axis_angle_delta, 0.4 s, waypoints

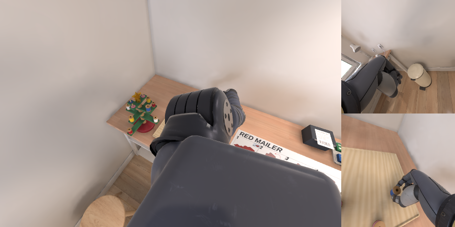R 34 -763 47, 15 14 -98, 68 -73 0, 10, tips 15 28 124, 16 63 125, 6 44 71, -10 40 62, -21 39 56. L 338 409 118, 23 12 -97, -88 -41 -26, 0, tips 21 -44 80, 18 -48 125, 6 -43 74, -10 -40 66, -22 -39 60. Base. Head -71 52. Camera 75 -72 785, 20 -58 -79, -95 -32 0

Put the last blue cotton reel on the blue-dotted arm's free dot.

right position: 5.4 1.8 5.3; rotation: -0.01 0.01 1.00 9.6; gripper: 0.0; thumb: 0.1 1.2 -0.3; index: 0.2 -1.3 -0.4; middle: 0.0 0.0 -0.4; ring: 0.0 0.0 -0.4; little: 0.0 0.0 -0.4
left position: 0.0 0.0 0.0; thumb: 0.1 -0.1 0.0; index: -0.1 0.0 0.0; middle: 0.0 0.0 0.1; ring: 0.0 0.0 0.0; little: 0.0 0.0 0.0
base: 0.0 0.0 0.0
